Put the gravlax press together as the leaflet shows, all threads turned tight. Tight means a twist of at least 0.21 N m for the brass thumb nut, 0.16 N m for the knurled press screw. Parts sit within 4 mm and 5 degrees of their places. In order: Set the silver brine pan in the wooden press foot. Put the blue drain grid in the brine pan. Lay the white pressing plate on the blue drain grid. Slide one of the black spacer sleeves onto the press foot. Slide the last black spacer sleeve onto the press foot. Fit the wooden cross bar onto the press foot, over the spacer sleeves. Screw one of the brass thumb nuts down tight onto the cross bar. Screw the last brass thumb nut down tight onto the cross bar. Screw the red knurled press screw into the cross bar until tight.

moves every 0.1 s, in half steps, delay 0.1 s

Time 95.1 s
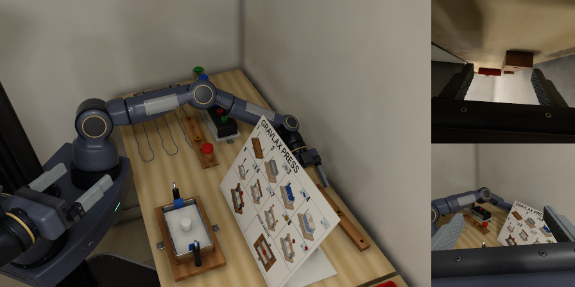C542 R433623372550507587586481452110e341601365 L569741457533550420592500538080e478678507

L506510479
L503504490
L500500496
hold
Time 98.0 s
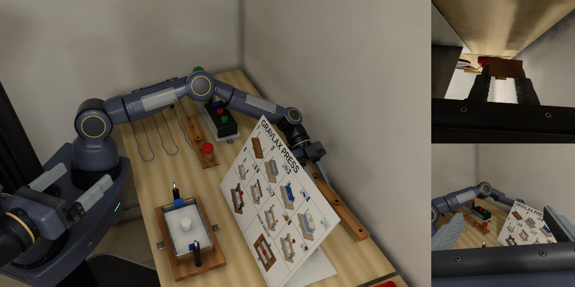C542 R433623372549507587586481452110e341601365 L569727453535550421592495538031e478668507

L480406518503502490500e471428529
L480396518503502490500e469428526
L481392514503502492500e468430516
L481390510503502494500
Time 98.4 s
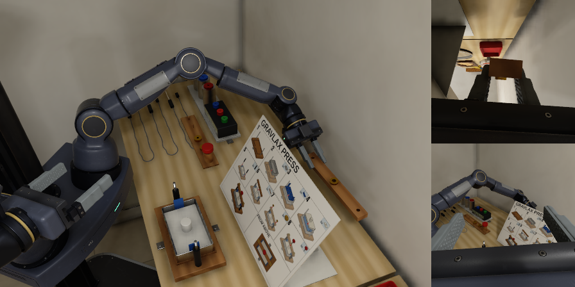C542 R433623372549507587586481453110e341601365 L566707457538550422592487537031e472652513

L479392506
L474390505
L466394500500500502500
L455402493500500504500
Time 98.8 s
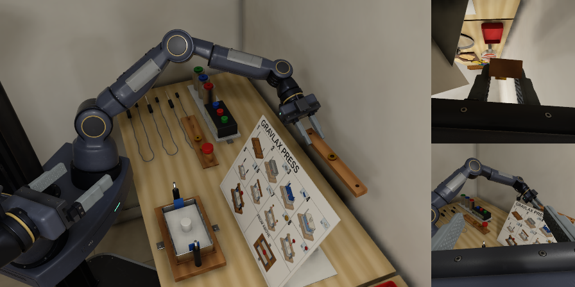C542 R433623372549507587586481452110e341601365 L561684458539550423592485536031e464637514

L434414485499502506500
L415436479497502508500
L403466477497502510500
L397490475497502510500
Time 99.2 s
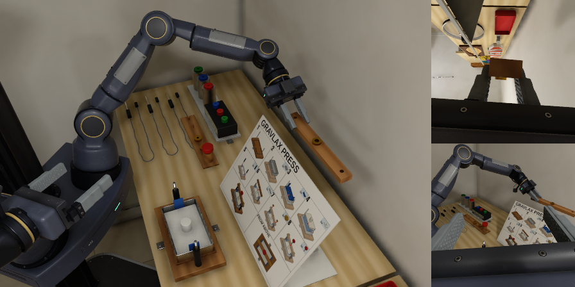C542 R433623372549507587586481453110e341601365 L546669455536552422593490536031e452622514

L393508476495502509500
L395520477495502507500
L397530479497502506500
L397534481499502506500
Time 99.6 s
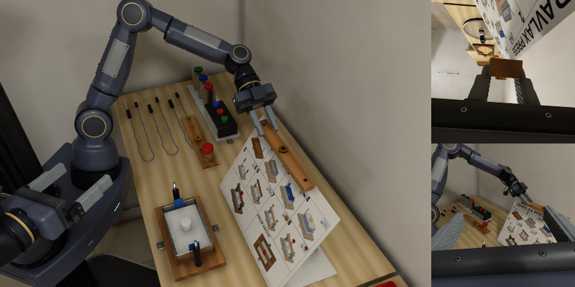C542 R433623372549507587586481453110e341601365 L524671449532552421593496535031e437612516

L397538481498502504500
L398542483496500504500
L400544485
L400546485498502502500
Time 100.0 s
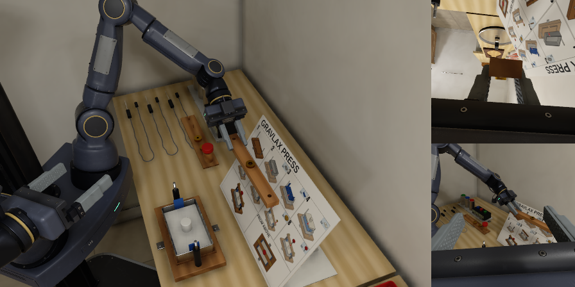C542 R433623372549507587586481453110e342601365 L503680445530552420594500535031e426607516

L400548487
L402550487498502500500
L406552488496502500500
L410552490
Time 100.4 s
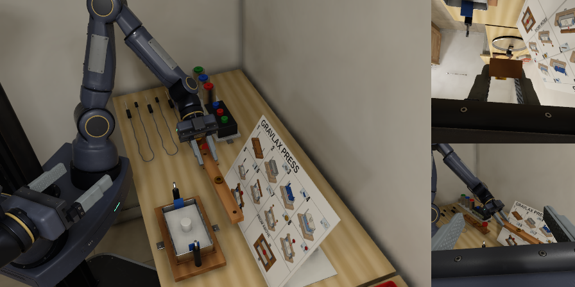C542 R433623372549507587586481452110e342601364 L482691442529551419594501535031e419604515

L419550491498502500500
L429546492
L439542495498502498500e527518521
L453534497e531520523
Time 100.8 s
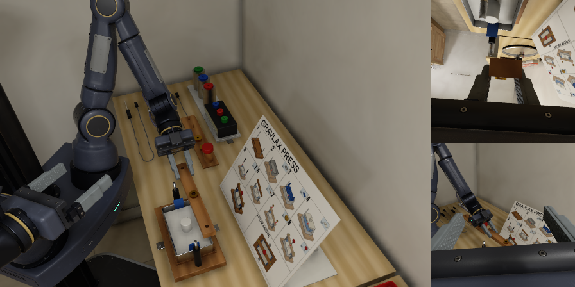C542 R433623372549507587586481452110e342601364 L468701441529550419594502534031e420605517

L468528498500502498500e530520519
L482520498
L490512499
L494506501
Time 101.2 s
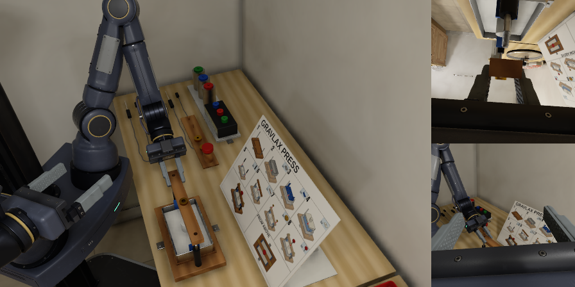C542 R433623372549507587586481452110e342601364 L460708440528550418594501533031e426609520

hold
L498500500
L498498500498500498500
hold
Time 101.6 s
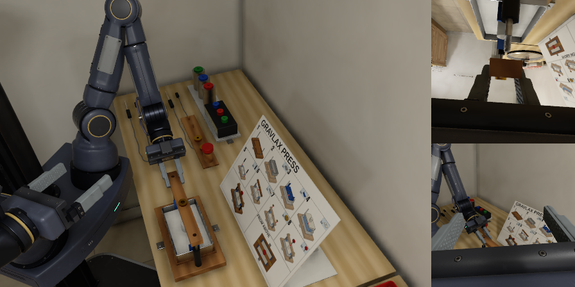C542 R433623372549507587586481452110e342601364 L460708440528550418594500533031e428610521

hold
hold
L498504502
L498508502
L500510502
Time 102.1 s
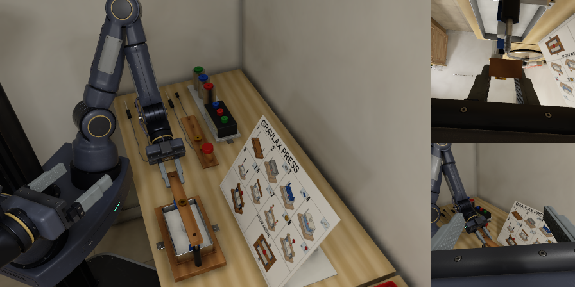C542 R433623372549507587586481452110e342601364 L460709440528550418594500533031e429610521

L500510500
L498510500
L498510500
L498498500
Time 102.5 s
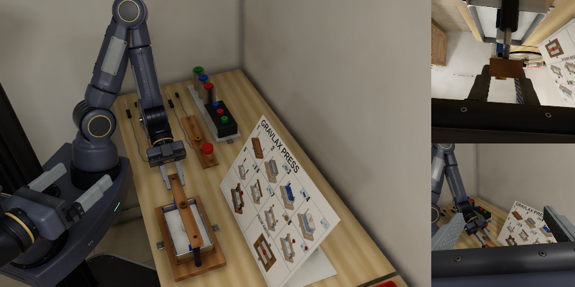C542 R433623372550507587586481452110e342601364 L460711440529549418594500533032e432613523

hold
L498498500
hold
hold
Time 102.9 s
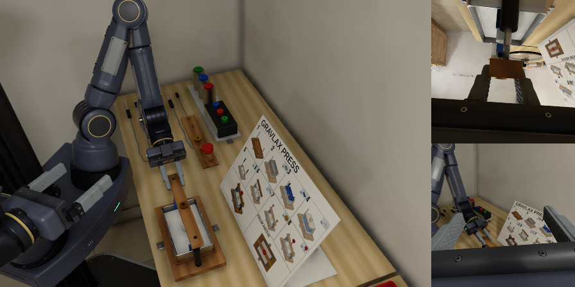C542 R433623372550507587586481452110e342601364 L460711440529549418594500533031e432613523

hold
L498494500
L498490500
L498490500
L498490500
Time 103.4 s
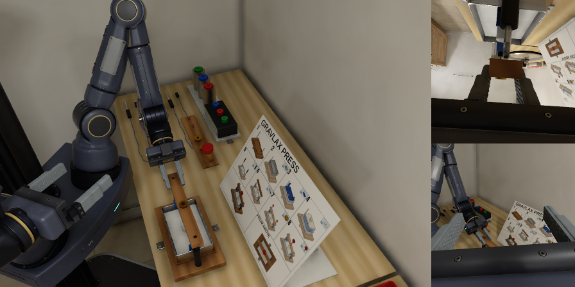C542 R433623372549507587586481452110e342601364 L460710440528550418594500533031e431612522

hold
L498496502
hold
hold
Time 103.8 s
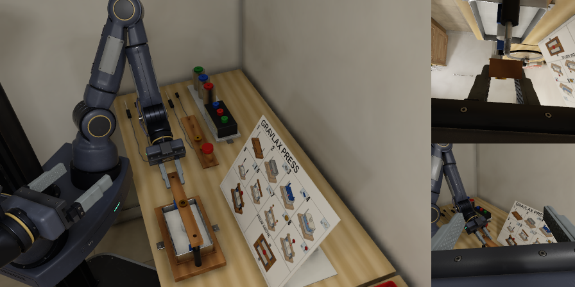C542 R433623372549507587586481452110e342601364 L460709440528550418594500533031e429611522

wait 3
L498502500498500500500
L498506500
L498508500
L498510500498500498500
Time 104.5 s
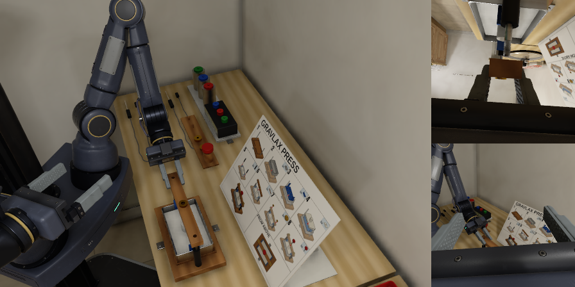C542 R433623372549507587586481452110e342601364 L460710440528549418594501533031e431612522

L498510500
L498498500
hold
hold
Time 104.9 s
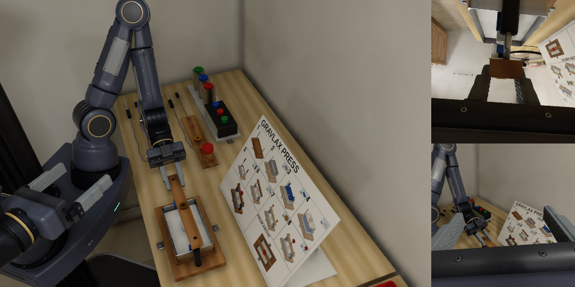C542 R433623372549507587586481452110e342601364 L460712440529549417594501533032e433614523

L498498500
hold
hold
hold
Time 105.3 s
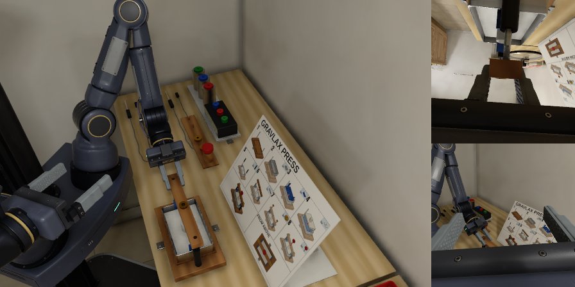C542 R433623372549507587586481452110e342601364 L460711440529549417594500533031e433613523

hold
L498502500
hold
L498504500
L500502500
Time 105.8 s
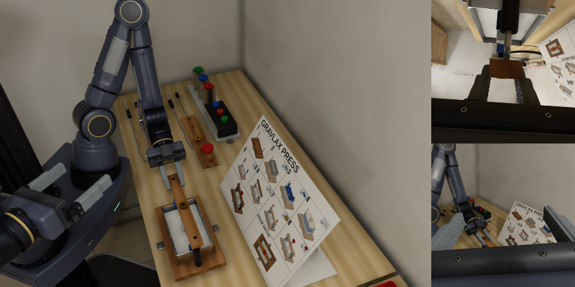C542 R433623372549507587586481452110e342601364 L460712440529548417594500533031e433614523

hold
L498500500
L498502500
hold
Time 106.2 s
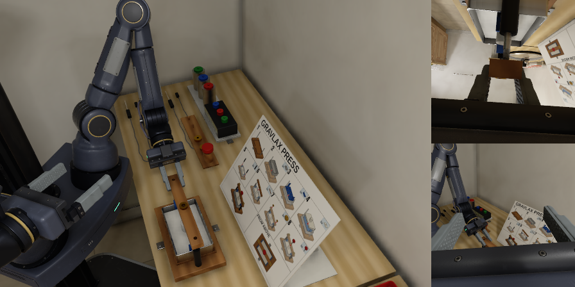C542 R433623372549507587586481452110e342601364 L460712440529548417594500533031e434614524

L500502500
L498504500
L498504500
L498502500
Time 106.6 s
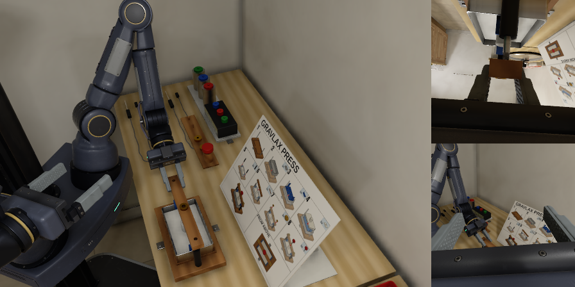C542 R433623372549507587586481452110e342601364 L460713440529548417594500533031e435616524

L498502500
L498502500
L498502500
L498502500
